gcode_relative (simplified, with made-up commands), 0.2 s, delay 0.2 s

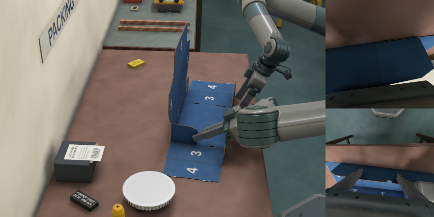R 492 6 72, 43 -2 -90, 3 100 0, 128. L 611 177 38, 85 1 -52, -1 100 0, 2. Base. Camera 443 1557 1041, 17 -82 -54, -98 -20 0

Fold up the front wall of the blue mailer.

T1 G91 G1 X-4.7 Y-16.6 Z0.0 A-0.2 B0.7 C0.1 S128.0
T2 G91 G1 X1.8 Y0.4 Z-0.1 A-0.3 B-1.1 C0.0 S0.0
